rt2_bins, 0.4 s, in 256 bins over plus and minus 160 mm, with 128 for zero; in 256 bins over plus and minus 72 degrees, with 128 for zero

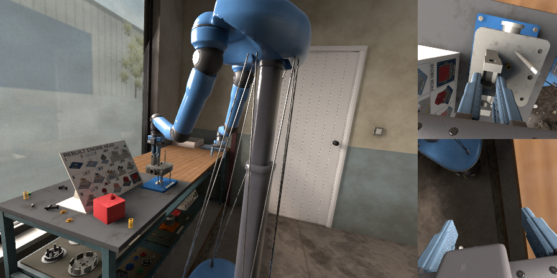R 349 -553 121, -9 40 -91, 98 21 0, 94. L 537 -19 192, 0 0 -100, -98 -17 0, 20. Base. Camera -298 903 527, 45 -88 -17, -88 -46 8

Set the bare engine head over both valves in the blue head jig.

0 128 128 128 128 128 128 0 128 128 122 128 128 128 255 128 128 128
